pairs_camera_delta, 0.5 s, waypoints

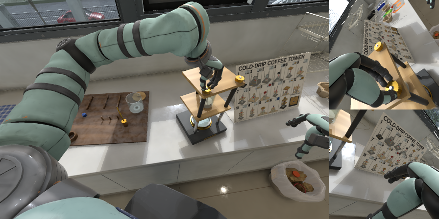R 354 77 343, 4 63 77, 38 -73 58, 81, tips 13 -10 103, 18 89 104, 3 90 105. L 137 -74 402, 5 63 77, -85 43 -30, 15, tips 12 -25 104, 20 -54 106, 6 -53 104. Base. Head 22 45. Camera 1382, -4 -64 -77

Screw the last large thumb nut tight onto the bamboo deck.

R: position x=+0 y=+0 z=+0 rotation rx=-0.1 ry=+0.0 rz=+0.0 thumb thumb_x=+0 thumb_y=+0 thumb_z=+0 | L: position x=+0 y=+10 z=+10 rotation rx=-0.3 ry=-0.1 rz=+0.2 grip=-15 thumb thumb_x=+1 thumb_y=-5 thumb_z=-2 index index_x=-1 index_y=+4 index_z=-1 middle middle_x=+0 middle_y=-1 middle_z=+0 | base forward=+0 left=+0 turn_left=+0.0
